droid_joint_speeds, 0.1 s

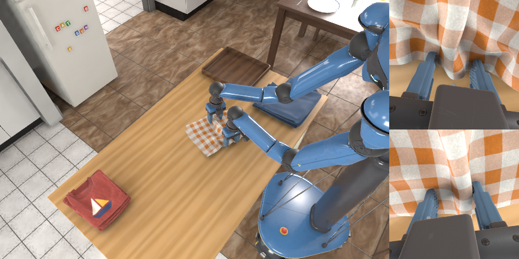R joints -8 32 60 0 -92 -126, 617 -140 14, 0 -1 -100, 72 69 0, 51. L joints -29 20 80 0 -99 -17, 497 -17 14, 1 -1 -100, -72 -70 0, 51. Torso joints 703. Base. Camera 396 805 1213, 20 -56 -80, -95 -31 -2

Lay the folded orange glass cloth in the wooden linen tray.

[0.00, 0.00, 0.00, 0.00, 0.00, 0.00, 0.46, 0.00, 0.00, 0.00, 0.00, 0.00, 0.00, 0.47, 0.000, 0.000, 0.000, 0.00]
